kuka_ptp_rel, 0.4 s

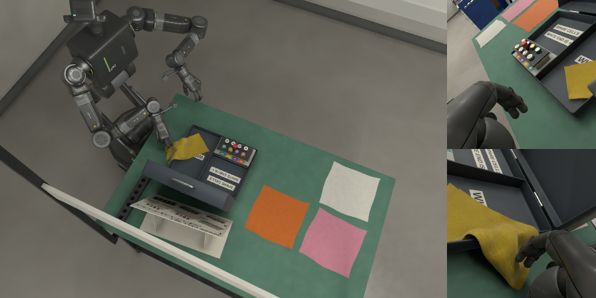R joints 43 23 -60 109 8 -110 89, 454 -117 851, 2 1 -100, 82 -57 2, 52, tips 15 13 125, 24 80 125, 6 81 125, -10 40 66, -21 39 60. L joints 71 41 -70 123 44 -90 75, 454 111 983, 2 -7 -100, -100 0 -2, 53, tips 15 -13 124, 24 -80 126, 6 -80 125, -10 -40 66, -21 -39 60. Torso joints 311. Base. Camera 1241 -670 2564, -27 36 -90, 81 58 -1

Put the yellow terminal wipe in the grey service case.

R: PTP_REL {A1 -2.11, A2 0.12, A3 -1.98, A4 -1.55, A5 -3.17, A6 2.87, A7 1.40}
R: GRIP(52.0)
L: GRIP(52.8)
